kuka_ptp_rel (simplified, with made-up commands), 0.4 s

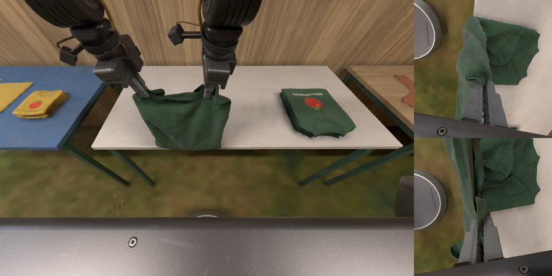R joints 129 9 -95 109 -71 23 101, 457 -1 331, 20 16 -97, 97 7 21, 5. L joints 135 35 -103 123 -70 26 87, 457 179 332, 20 -16 -97, 97 -8 21, 4. Torso joints 695. Base. Head 0 55. Camera 124 0 580, 57 0 -82, 0 -100 0

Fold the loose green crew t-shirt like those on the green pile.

R: PTP_REL {A1 -0.11, A2 -0.04, A3 -0.15, A4 -0.29, A5 0.03, A6 0.00, A7 -0.28}
R: GRIP(0.0)
L: PTP_REL {A1 -0.15, A2 -0.06, A3 -0.12, A4 -0.29, A5 0.00, A6 -0.04, A7 -0.28}
L: GRIP(0.0)
